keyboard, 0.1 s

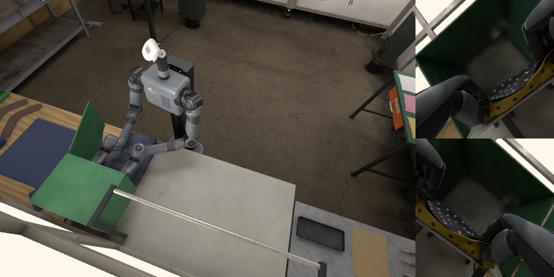R -636 1279 491, -21 73 -65, -23 -68 -70, 2, tips 15 40 123, 24 57 126, 6 60 126, -13 54 120. L -469 1281 438, -22 74 -64, 24 67 70, 1, tips 14 -40 122, 24 -58 125, 6 -59 126, -13 -48 118. Base. Camera 2290, 4 86 51, 100 -5 0

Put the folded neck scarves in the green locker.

R> d1 f4 w3 x2 L> d1 f4 w3 x1
